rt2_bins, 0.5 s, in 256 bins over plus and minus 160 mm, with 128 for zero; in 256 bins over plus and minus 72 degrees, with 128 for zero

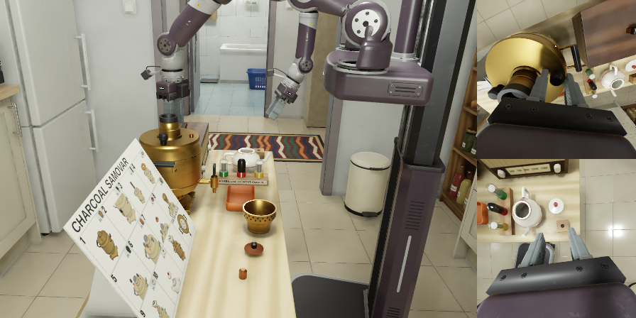R 343 -259 185, 47 17 -87, 35 -94 0, 46. L 576 143 255, 0 0 -100, -30 -95 1, 33. Base. Camera 122 1208 608, 21 -90 -38, -97 -24 2

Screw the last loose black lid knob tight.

0 128 128 128 128 128 128 131 129 128 128 128 128 129 205 128 128 128
